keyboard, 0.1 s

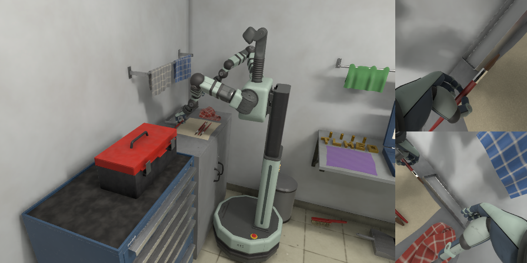R 98 643 1948, 0 100 0, -94 0 35, 81, tips 13 -10 103, 18 89 104, 3 90 105, -11 90 102. L -110 785 1732, -2 100 0, 94 2 -35, 4, tips 15 -26 90, 16 -48 92, 6 -37 54, -8 -35 48. Base. Camera 1734, 1 44 90, 100 -2 0

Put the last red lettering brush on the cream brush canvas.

L> d19 w4 x4
